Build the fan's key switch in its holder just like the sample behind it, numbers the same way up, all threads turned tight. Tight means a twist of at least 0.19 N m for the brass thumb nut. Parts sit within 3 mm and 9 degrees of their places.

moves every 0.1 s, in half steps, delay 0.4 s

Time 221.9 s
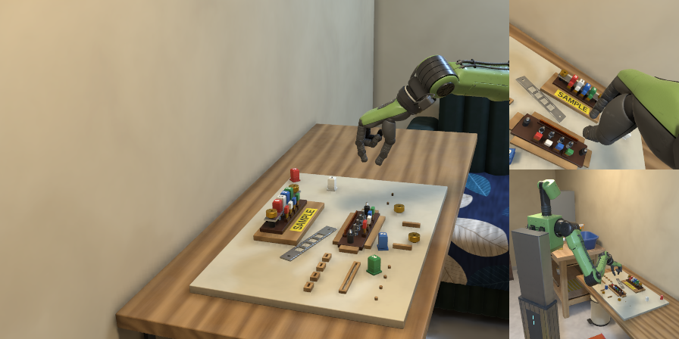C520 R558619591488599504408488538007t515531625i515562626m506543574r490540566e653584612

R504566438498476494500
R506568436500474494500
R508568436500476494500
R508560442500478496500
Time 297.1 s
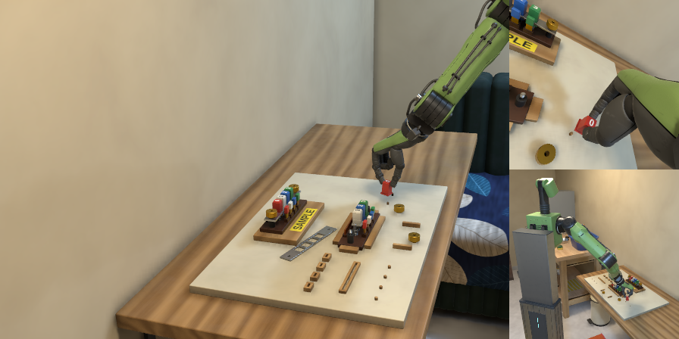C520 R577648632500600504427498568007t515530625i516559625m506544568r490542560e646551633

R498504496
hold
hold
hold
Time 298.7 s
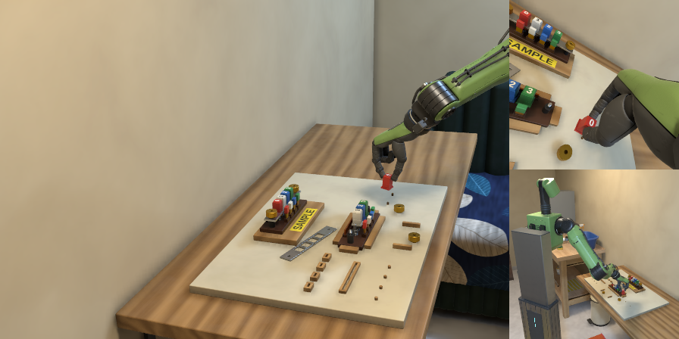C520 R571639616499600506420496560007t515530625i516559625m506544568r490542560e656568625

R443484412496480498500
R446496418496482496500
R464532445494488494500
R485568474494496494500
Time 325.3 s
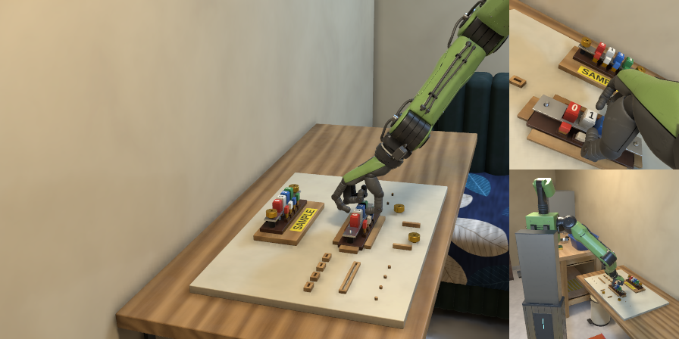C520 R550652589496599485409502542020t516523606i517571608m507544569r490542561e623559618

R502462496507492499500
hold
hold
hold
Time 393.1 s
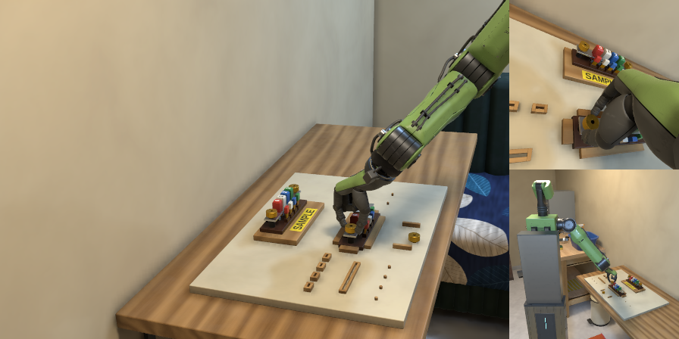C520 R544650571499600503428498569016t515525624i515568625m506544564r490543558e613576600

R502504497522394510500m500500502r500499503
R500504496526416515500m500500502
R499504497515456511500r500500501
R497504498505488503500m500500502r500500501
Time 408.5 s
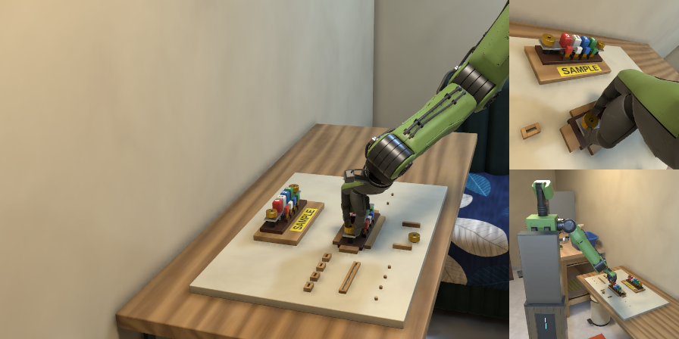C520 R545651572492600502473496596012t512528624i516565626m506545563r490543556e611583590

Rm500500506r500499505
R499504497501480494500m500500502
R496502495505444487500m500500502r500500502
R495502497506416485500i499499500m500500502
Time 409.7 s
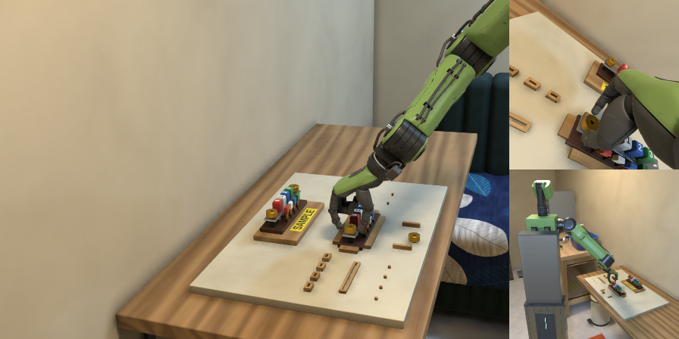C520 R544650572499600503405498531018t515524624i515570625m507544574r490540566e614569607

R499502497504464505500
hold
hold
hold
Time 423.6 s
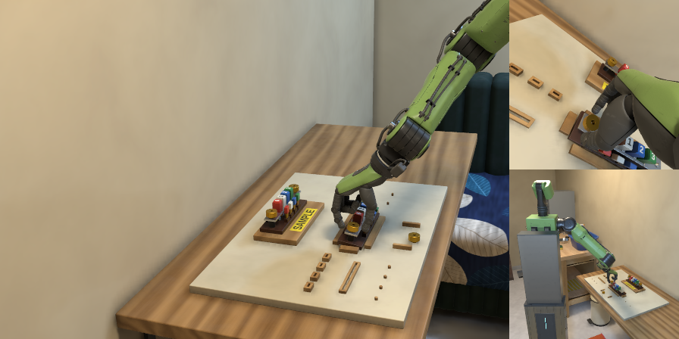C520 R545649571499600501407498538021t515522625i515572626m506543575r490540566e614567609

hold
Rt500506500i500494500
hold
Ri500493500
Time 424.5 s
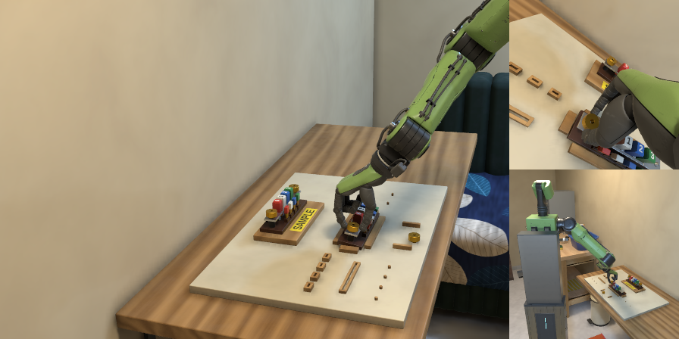C520 R545649572499600501407499538012t515527625i515566626m506543574r490540566e614567609

Rt501511496i502486495r500500497
Ri502487496m500500497
Rt501512497i502489497m500500497r500500497
Rm500500497r500500497
Rm500500497
R504504497499498502500m500500497r500500497
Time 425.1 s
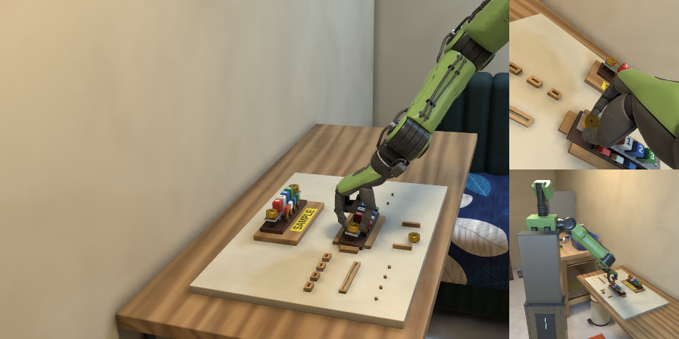C520 R545649572499600501408499538010t515528624i515562625m506544572r490540564e614567609

hold
R504506497500502500500m500500497r500501497
R502508497500506500500
R501510498500508500500m500500497r500501498
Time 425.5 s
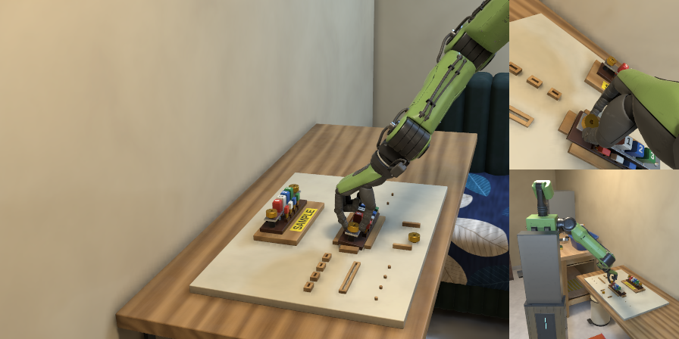C520 R545649572499600501407499538010t516529624i516563626m506544568r490540561e614567609

R501512498500506500500
R500514500
R500514500500502500500m500501499r500501499
R500514500
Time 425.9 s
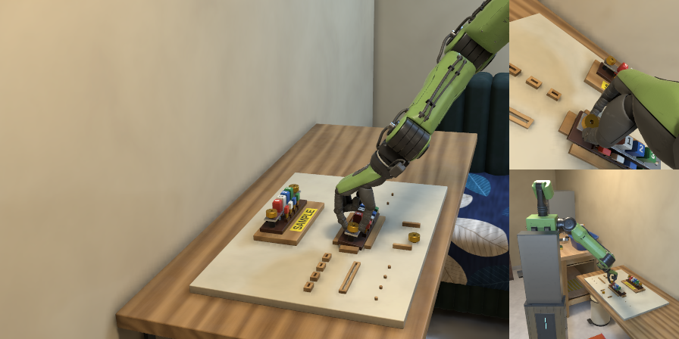C520 R545649572499600501408498540010t515529624i516563626m506544565r490541557e614567609

hold
hold
Rt501509498i501492498
Rt500503499i500497499
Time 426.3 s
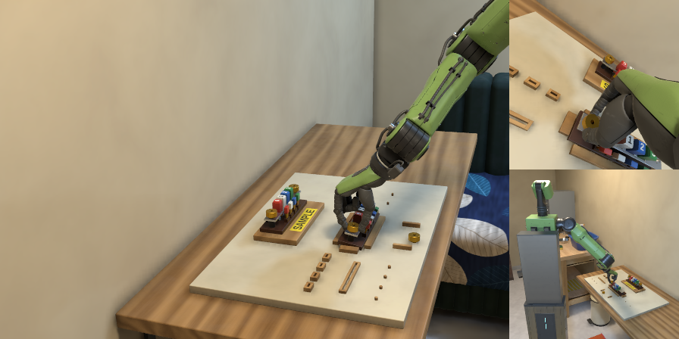C520 R545650572499600501409498542010t515528624i516562625m507544563r490542556e614568608

Rt500499500i500501500
Rt500498500i500502500
Rt500497500i500504500
Rt500497500i500505500
Rt500494500i500510500m500498503r500499504
Rt500496500i500507500m500498507r500499505
Rt500498500m500498508r500499505
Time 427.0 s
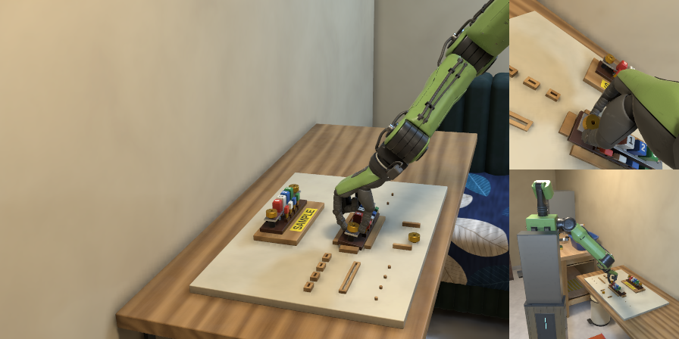C520 R545650572499600501409499542013t515526624i516563625m507545563r490542556e614569608

Rm500500506r500499506
Rm500501505r500499505
R506502497
R507498495r500500502
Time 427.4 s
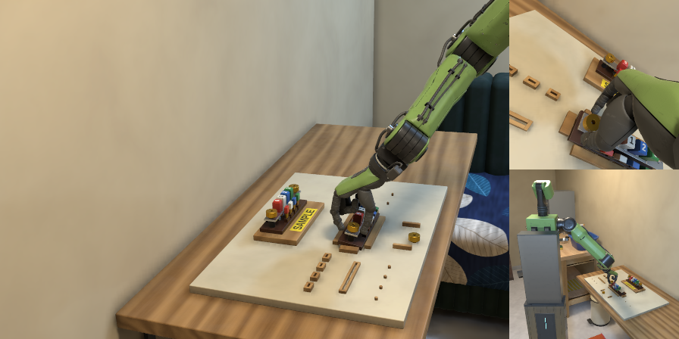C520 R545651572499600501409499542022t515521624i515572625m507543566r490542559e614569608

R506494497
R506490497
R504486497501500503500
R504484497501500503500
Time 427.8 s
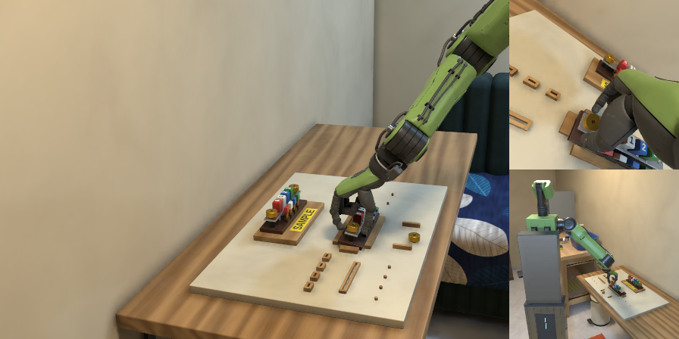C520 R545651572499600501409499542022t515521624i515573625m507543573r490540565e614569608

R504480497503500504500
R501476498503498504500
R500474500502498505500
R498476499502498505500
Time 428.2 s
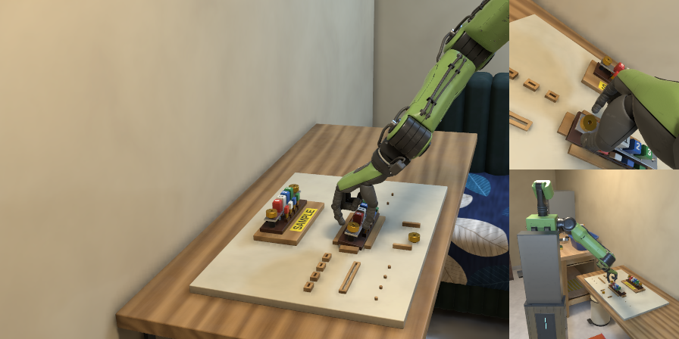C520 R545647572498600501409498542023t515521624i515573625m507543574r490540566e613566610

R501488498
hold
hold
hold
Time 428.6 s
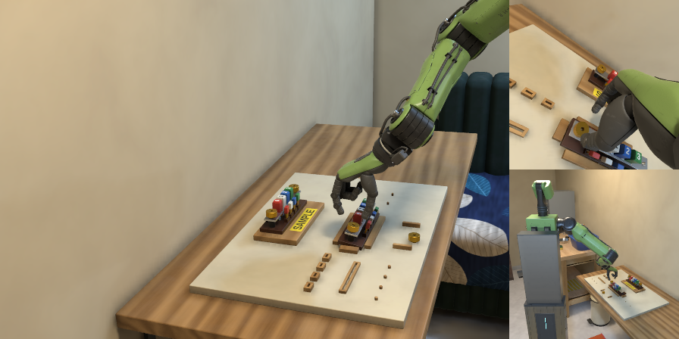C520 R545641572495600502409494542023t515521624i515573625m507543574r490540566e610560613

hold
R503506499
Rt500497500i500505501m499500504r500499501
Rt500487502i501513502m499503521r500498513
Rt500477501i501524501m498523542r499507537
Rt500474499i504526499m497555545r497544553
Rt500479497i505517498m499553529r498561542
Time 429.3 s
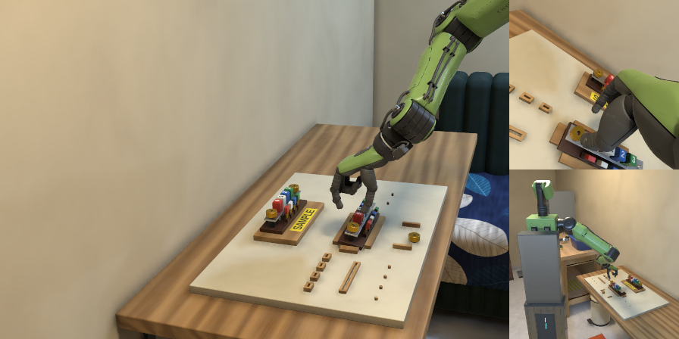C520 R545639572494600503409493541023t515521624i515573625m507543574r490540566e608557614

Ri504509497m500536508r499552518
Ri502504499m501518500r500524501
Rr500514498
hold
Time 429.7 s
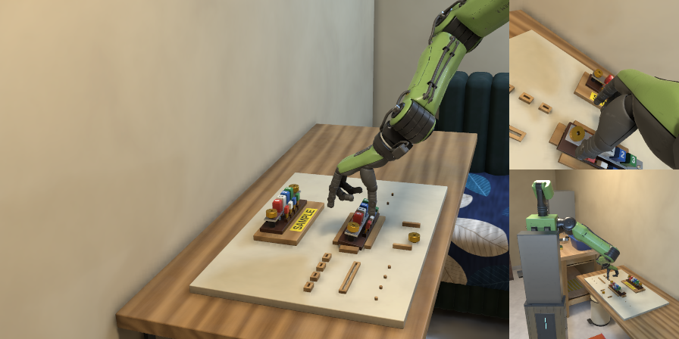C520 R545638572494600503409493541066t515499626i517597627m504565617r489548605e608557614

R504506500t500508502i500493502m500496500r500499499
R509510517498496499500t500510502i500488502m500488500r500490499
R516514537497492498500i500487501r500490499
R521516548496494495500t500505500i500497500m500495500r500496500
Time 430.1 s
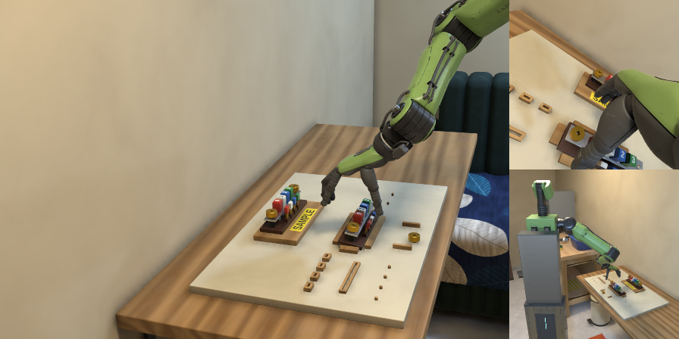C520 R545639572494600503409493541096t515488623i521606624m504605625r488601623e608557614

R525520550497498494500t500503500i500498500m500495500r500496500
R525526546499500493500i500498500
R521532537499500493500t500503500i500497500
R513538526t500499500i500503500m499500500
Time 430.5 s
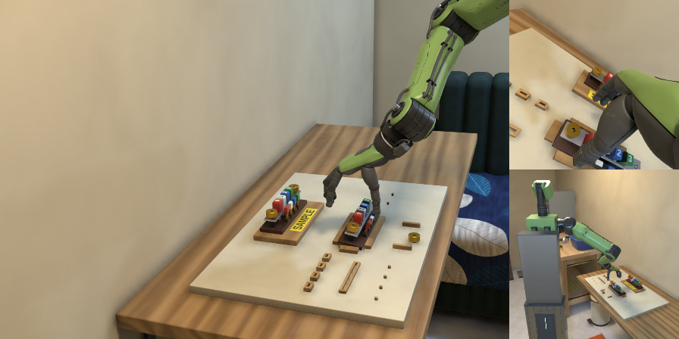C520 R546639576494600501408494538084t515497625i521594626m504596625r488596621e606551616

R508542514499500497500t500504500i500501500m500499500
R504542505501500498500t500501500m499500500
R502540501501500498500t500503500i500499500m500499500
R501534498t500509500i500496500m500497499
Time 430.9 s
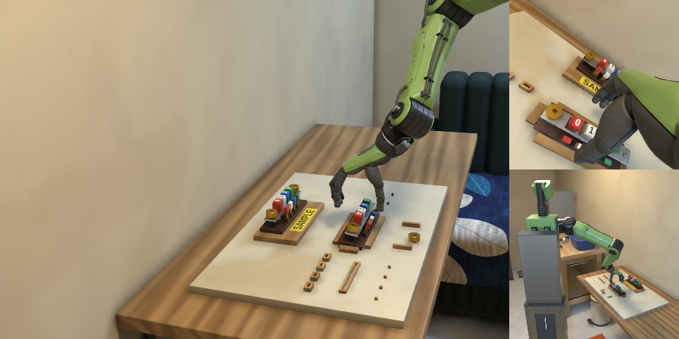C520 R550644585499600500407499537077t515500625i521592626m504592625r488593621e605545619

R501526498t500500499i500500499m501500500
R501516498500500500500t500502500i500500499m500499500
Rt500495500i500501500m500502501
Rm500501500
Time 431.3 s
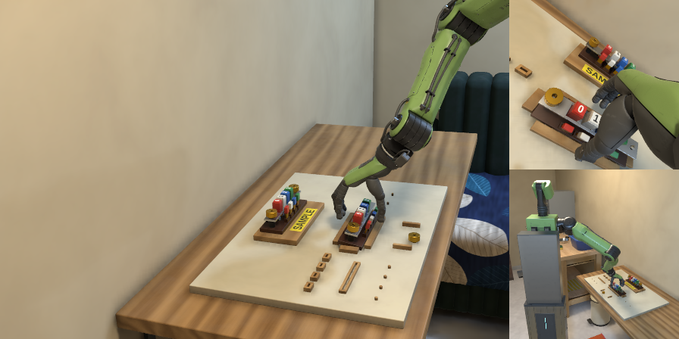C520 R551652587501600500407502538075t515502625i521593626m504591625r488592621e613555617

Ri500499500
hold
hold
hold
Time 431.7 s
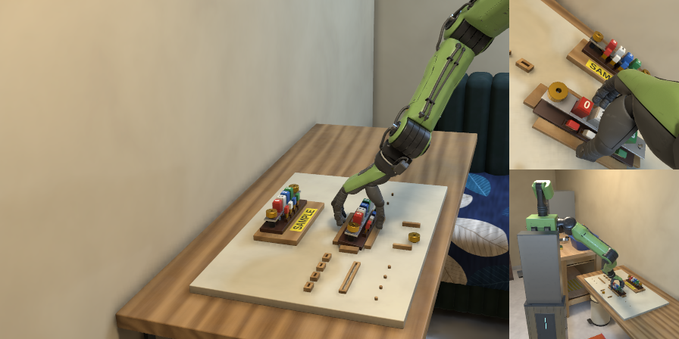C520 R551655587502600500407502538074t515503625i521592626m504591626r488592621e615558615

R502502501
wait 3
R503510499
R505514498
R508512498500500500500
R509508496500500500500
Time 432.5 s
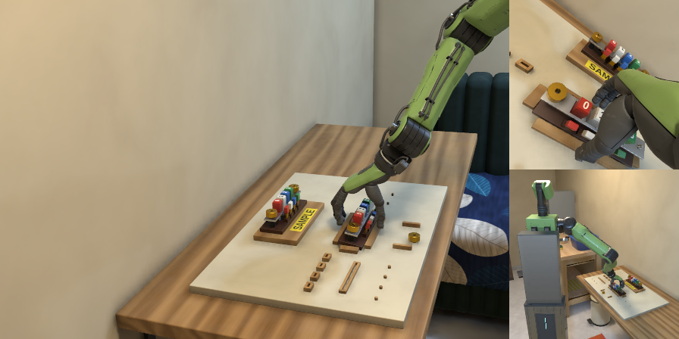C520 R551655587502600500407502538074t515502625i521591625m504591625r488592621e614558615

R509506496
R509504496500500500500
R508504498
R508504498500500500500
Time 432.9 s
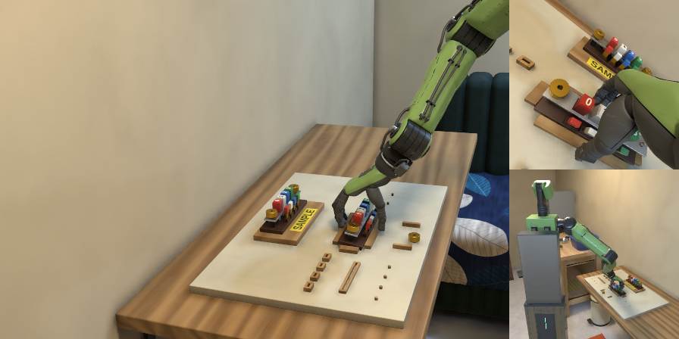C520 R552656587503600499407503538074t515502625i521591625m504591625r488592621e616560615

R508504498
R507504499500500500500
R505504498
hold
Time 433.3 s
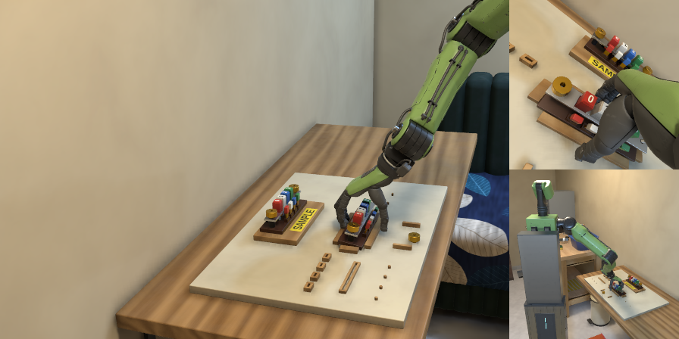C520 R553656586503600499407503538075t515502625i521591625m504592625r488592621e616560615

R497504501
R494504503
R491502504501500503500
R494500503
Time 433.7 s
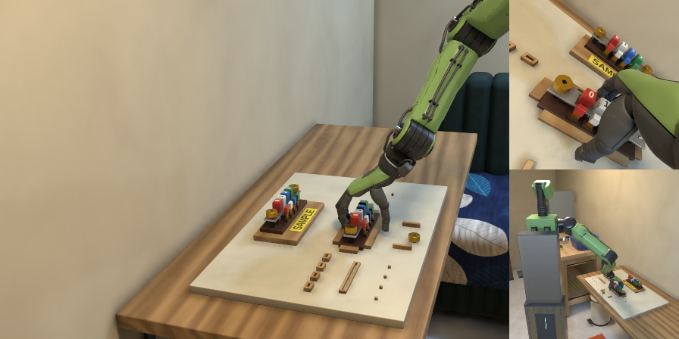C520 R554656586504600499407504538075t515502625i521592625m504592625r488592621e616560615

R496500503
R500502500
hold
hold
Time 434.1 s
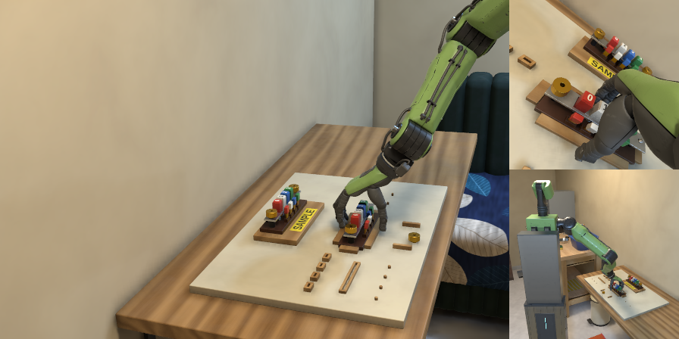C520 R552656587503600499407503538074t515502625i521591625m504591625r488592621e616560615

hold
R500494500
R500482500501500503500
R502470501
R503462499501500503500
R508458498
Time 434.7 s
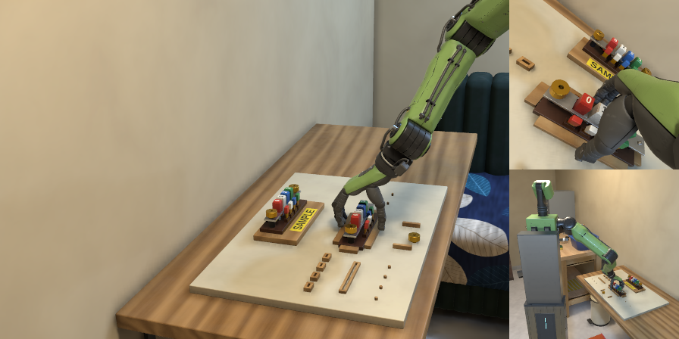C520 R552656587502600499407502538074t515502625i521591625m504591625r488592621e615559615

R512458495
R517464494501500498500
R518474492
R512488495
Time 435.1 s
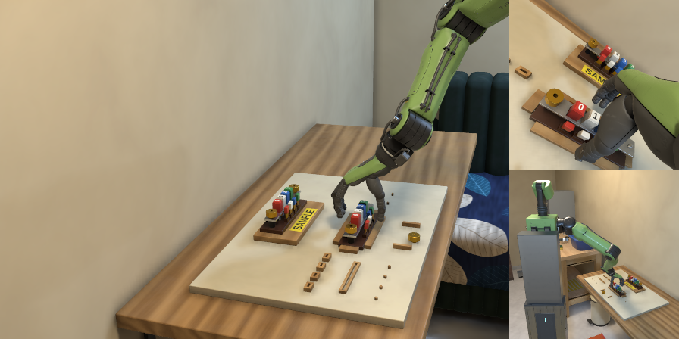C520 R551649587501600500407501538074t515502625i521591625m504591625r488592621e610551618

hold
hold
hold
hold
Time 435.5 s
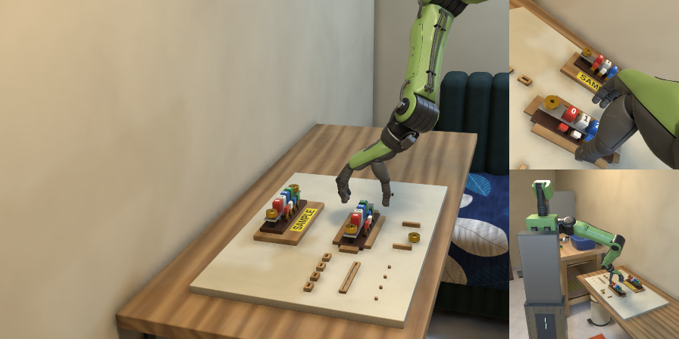C520 R554640586501600500407501538074t515502625i521591625m504591625r488592621e600537619

R501504498
Ri500501500m500499500
Rt500497500i498504501m500488498r500492499
Rt500492500i496506501m500468483r500468490
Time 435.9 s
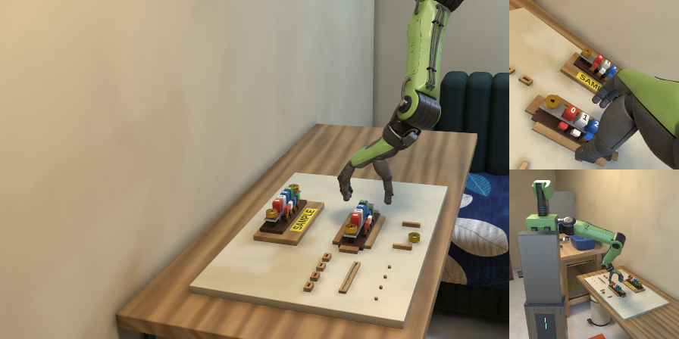C520 R555640586501600500408501538074t515502625i521591625m504591625r488592621e598536618

Rt500489499i495511499m501456461r501451467
Rt500489498m502467455r502459451
Ri498507498r502480460
hold
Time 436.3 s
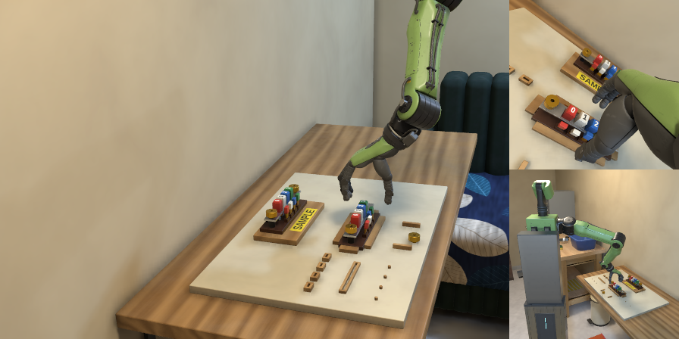C520 R555640586502600500408501538074t515501625i521593626m504588625r488591621e598535618

Rm500499495r501499493
Rr500501495
Rr500501496
B500500497
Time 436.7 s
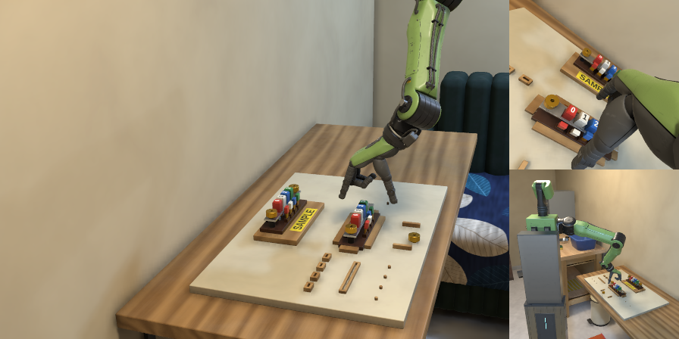C520 R555640586502600500408501538070t515489623i516604624m506544579r490540575e598535618

B500500485
B500500466
R502506501 B500500450
B500500444
